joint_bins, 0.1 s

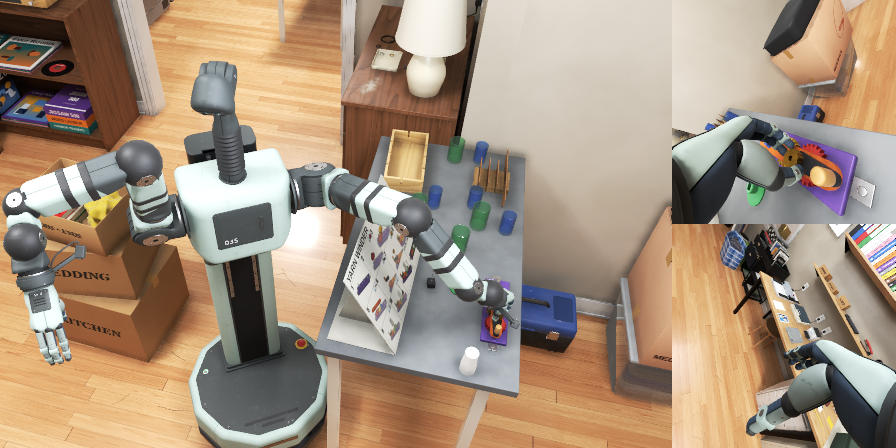R joints 157 -9 -81 109 -76 -27 -11, 382 -410 406, 0 0 -100, 100 0 0, 81, tips 13 -10 103, 18 89 104, 3 90 105, -11 90 102. L joints 111 28 -19 69 35 -33 66, 421 619 69, 0 1 -100, 49 -87 -1, 23, tips 13 -22 104, 20 -56 105, 5 -58 106, -8 -34 56. Torso joints 756. Base. Camera 1174 -143 1382, -66 25 -71, 34 94 1

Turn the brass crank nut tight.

128 128 128 128 128 128 128 255 128 128 128 128 128 128 128 128 128 128 128 128 128 128 128 128 127 129 127 63 128 127 128 128 129 128 128 128 128 128 128 128 128 128 128 128
